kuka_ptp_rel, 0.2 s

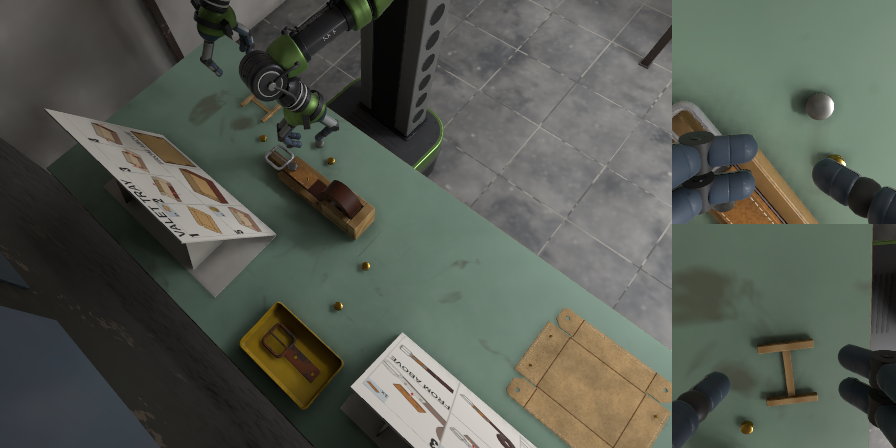R joints -27 -11 103 -19 -58 -149, 427 -80 128, -2 0 -100, -100 -2 2, 69, tips 0 -43 145, 12 42 146, -12 42 146. L joints -11 6 74 -18 -112 -28, 436 182 56, 6 -2 -100, -79 61 -6, 31, tips 0 25 130, 12 -23 131, -12 -23 131. Torso joints 811. Base. Camera 757 661 903, -23 -31 -92, -70 71 -6

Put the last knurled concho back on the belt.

R: GRIP(69.3)
L: PTP_REL {A1 1.28, A2 -2.69, A3 3.44, A4 6.96, A5 0.15, A6 11.61}
L: GRIP(31.0)
